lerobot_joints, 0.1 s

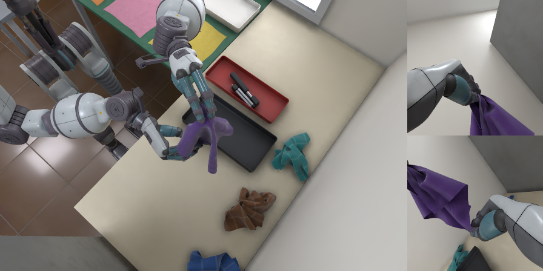R joints 7 13 -36 120 -41 -51 128, 595 31 226, 73 63 -27, 65 -76 1, 0, tips 21 50 154, 31 63 155, 6 61 154. L joints 28 39 -36 133 -25 -34 64, 615 41 463, 84 -40 -37, -34 15 -93, 0, tips 20 -48 154, 31 -63 155, 6 -62 155. Torso joints 569. Base. Camera 784 -165 1047, -21 27 -94, 78 63 0
{"right_j1.pos": 6.6, "right_j2.pos": 12.6, "right_j3.pos": -36.2, "right_j4.pos": 120.4, "right_j5.pos": -40.7, "right_j6.pos": -51.0, "right_j7.pos": 127.5, "right_grip.pos": 0, "right_thumb_x.pos": 20.9, "right_thumb_y.pos": 49.5, "right_thumb_z.pos": 153.7, "right_index_x.pos": 31.1, "right_index_y.pos": 63.3, "right_index_z.pos": 155.2, "right_middle_x.pos": 6.3, "right_middle_y.pos": 61.1, "right_middle_z.pos": 154.1, "left_j1.pos": 28.3, "left_j2.pos": 39.4, "left_j3.pos": -36.0, "left_j4.pos": 133.5, "left_j5.pos": -25.2, "left_j6.pos": -34.1, "left_j7.pos": 64.2, "left_grip.pos": 0, "left_thumb_x.pos": 20.0, "left_thumb_y.pos": -47.9, "left_thumb_z.pos": 154.3, "left_index_x.pos": 31.3, "left_index_y.pos": -63.2, "left_index_z.pos": 155.1, "left_middle_x.pos": 5.6, "left_middle_y.pos": -61.8, "left_middle_z.pos": 154.9, "t1.pos": 568.6, "forward.pos": 0.0, "left.pos": 0.0, "turn_left.pos": 0.0}

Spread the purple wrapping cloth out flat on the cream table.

{"right_j1.pos": 7.7, "right_j2.pos": 15.8, "right_j3.pos": -36.5, "right_j4.pos": 121.3, "right_j5.pos": -39.5, "right_j6.pos": -49.6, "right_j7.pos": 125.0, "right_grip.pos": 0, "right_thumb_x.pos": 22.9, "right_thumb_y.pos": 69.4, "right_thumb_z.pos": 146.7, "right_index_x.pos": 29.1, "right_index_y.pos": 48.6, "right_index_z.pos": 149.4, "right_middle_x.pos": 5.8, "right_middle_y.pos": 56.8, "right_middle_z.pos": 151.7, "left_j1.pos": 27.7, "left_j2.pos": 39.4, "left_j3.pos": -35.6, "left_j4.pos": 133.2, "left_j5.pos": -25.6, "left_j6.pos": -33.4, "left_j7.pos": 64.4, "left_grip.pos": 0, "left_thumb_x.pos": 23.3, "left_thumb_y.pos": -69.8, "left_thumb_z.pos": 146.9, "left_index_x.pos": 29.2, "left_index_y.pos": -49.2, "left_index_z.pos": 149.7, "left_middle_x.pos": 6.3, "left_middle_y.pos": -55.5, "left_middle_z.pos": 151.7, "t1.pos": 568.6, "forward.pos": 0.0, "left.pos": 0.1, "turn_left.pos": 0.0}
